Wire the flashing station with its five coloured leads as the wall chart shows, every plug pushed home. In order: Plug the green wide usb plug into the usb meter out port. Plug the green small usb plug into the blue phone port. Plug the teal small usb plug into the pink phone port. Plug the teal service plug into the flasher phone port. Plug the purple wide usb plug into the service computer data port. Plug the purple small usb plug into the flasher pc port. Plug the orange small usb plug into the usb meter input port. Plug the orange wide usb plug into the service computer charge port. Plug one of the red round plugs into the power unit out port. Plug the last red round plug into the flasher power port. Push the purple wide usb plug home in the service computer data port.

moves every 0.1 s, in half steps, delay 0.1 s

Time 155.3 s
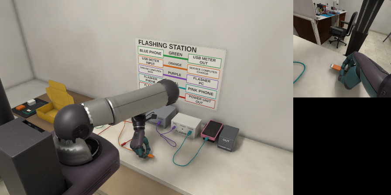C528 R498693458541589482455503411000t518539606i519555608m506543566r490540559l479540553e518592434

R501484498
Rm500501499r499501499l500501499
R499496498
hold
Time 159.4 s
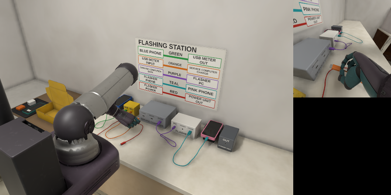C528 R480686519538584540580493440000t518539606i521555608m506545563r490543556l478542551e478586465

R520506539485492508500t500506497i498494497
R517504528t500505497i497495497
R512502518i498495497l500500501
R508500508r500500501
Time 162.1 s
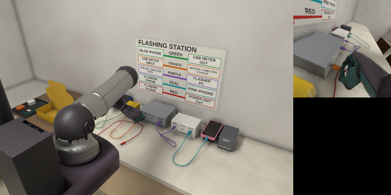C528 R485687529529591529586489449000t517539607i519555609m506545563r490543557l478542552e478589465

R503498503
R503496503
R503496503
Rt501506497i501494496l501500500
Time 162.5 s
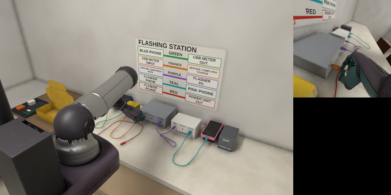C528 R486687530529591529586489449000t517539607i519555609m506545563r490543557l478542552e477590465

R504498501t502507496i502493495r500500499
Rt502508496i502492495
Rt502509495i502491494
Ri501490494
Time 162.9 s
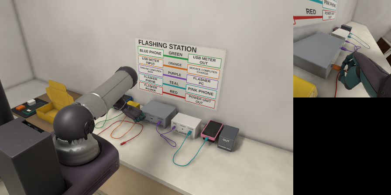C528 R486687530528591529586489449000t517540606i519555609m506545563r490543556l478542551e477590465

Rt502510495i501489494
R501498502
R503498505l500500499
R505498512
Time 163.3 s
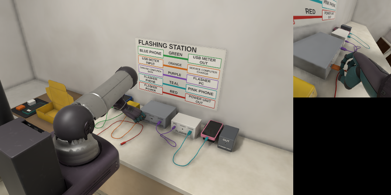C528 R486687529529591528585489449000t518540607i522555609m506545563r490543556l478542551e477590465

R505498518
R507498521
R507498521
hold
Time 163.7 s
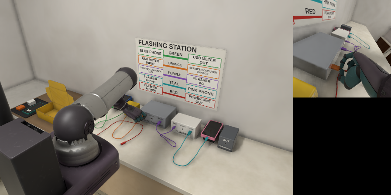C528 R487687530529591528585489448000t518539607i523555609m506545563r490543556l478542550e477591465

R508496517
hold
hold
R506498508
R504498501
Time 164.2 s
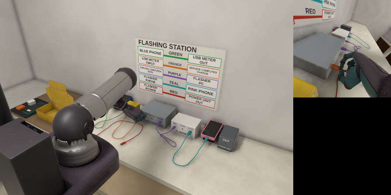C528 R486688530529592528585489448000t518539607i523555609m506545563r490543556l478542550e476591465

R501498496
R499498496i497490494
R499498496t500507495i497493495m500500502r500499502l500499501
Rt500499497i497500497m500499507r500499504l501499503
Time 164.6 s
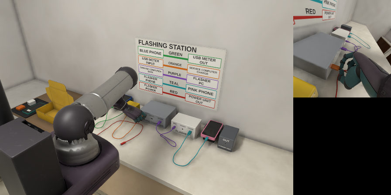C528 R486688530529591529585489449000t518539607i524555609m506545563r490543556l478542550e477590465

Rt501494499i499506499m500498508r500497507l501498508
Rt500493500i498508500m500500506r500498508l501498505
Rm500500506l500499503
Rt500498500i499503500l500500502
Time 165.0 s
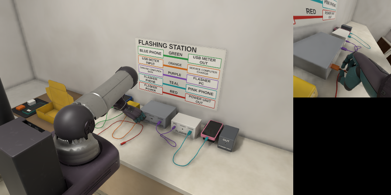C528 R486688530529591529586489449001t518535606i519559607m506543571r490540563l479540557e477590465

Rm500500502r500500502l500500502
Ri500499500m500500501r500500501
Rl500500501
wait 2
R498490493502500501500
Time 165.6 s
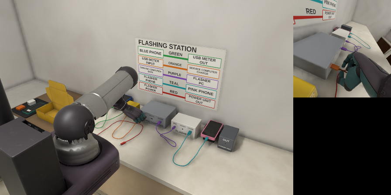C528 R486688530529591529586489449004t517533606i518561608m507543574r490540566l478539559e477590465

R495482488504502501500
R491468479508504502500
R489460472510508503500t500502501i500499500
R484462460510516503500t500502500i500497499m500500499r500500499
